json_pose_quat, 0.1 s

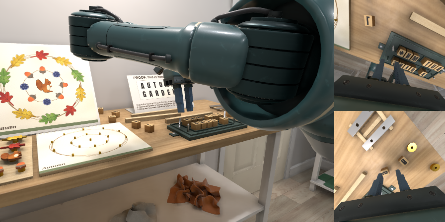R 462 -186 58, 1 -1 -100, -57 -82 0, 36. L 392 103 81, -25 -1 -97, 19 -98 -4, 28. Base. Camera -133 480 234, 83 -49 -25, -51 -86 2
{"right": {"position": [0.462, -0.186, 0.058], "rotation": [0.003, 0.955, -0.297, 0.004], "gripper": 0.036}, "left": {"position": [0.392, 0.103, 0.081], "rotation": [0.008, -0.987, -0.098, 0.124], "gripper": 0.028}, "base": [0.000, 0.000, 0.000]}

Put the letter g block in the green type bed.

{"right": {"position": [0.468, -0.172, 0.047], "rotation": [0.003, 0.976, -0.217, 0.004]}, "left": {"position": [0.398, 0.167, 0.088], "rotation": [0.011, -0.988, -0.139, 0.065]}}
